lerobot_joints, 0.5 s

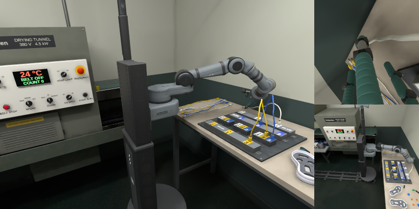R joints 11 16 69 62 42 72 -74, 769 -64 926, 44 64 -64, 0 -71 -71, 78. Torso joints 792. Base. Camera -355 -874 1385, 39 86 -34, 90 -43 -5
{"j1.pos": 11.2, "j2.pos": 16.3, "j3.pos": 69.0, "j4.pos": 61.9, "j5.pos": 41.6, "j6.pos": 71.5, "j7.pos": -74.2, "grip.pos": 61, "t1.pos": 792.4, "forward.pos": 0.0, "left.pos": 0.0, "turn_left.pos": 0.0}

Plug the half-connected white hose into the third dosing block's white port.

{"j1.pos": 10.9, "j2.pos": 13.8, "j3.pos": 71.8, "j4.pos": 56.7, "j5.pos": 39.8, "j6.pos": 70.9, "j7.pos": -70.6, "grip.pos": 26, "t1.pos": 792.4, "forward.pos": 0.1, "left.pos": -0.1, "turn_left.pos": 0.0}
